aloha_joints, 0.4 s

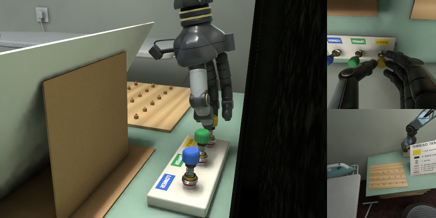R joints 11 45 20 100 -35 29 -51, 800 39 854, 21 -2 -98, 12 99 0, 23, tips 0 -24 175, 30 18 177, 0 23 178, -30 17 177. Torso joints 497. Camera 843 -566 1077, -21 92 -34, 97 23 2
[0.196, 0.792, 0.358, 1.745, -0.615, 0.500, -0.896, 0.15, 0.000, -0.024, 0.175, 0.030, 0.018, 0.177, 0.000, 0.023, 0.178, -0.030, 0.017, 0.177, 0.497]

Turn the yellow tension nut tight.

[-0.003, 0.787, 0.152, 1.695, -0.503, 0.574, -0.350, 0.05, 0.000, -0.019, 0.174, 0.030, 0.018, 0.177, 0.000, 0.018, 0.177, -0.030, 0.017, 0.177, 0.498]
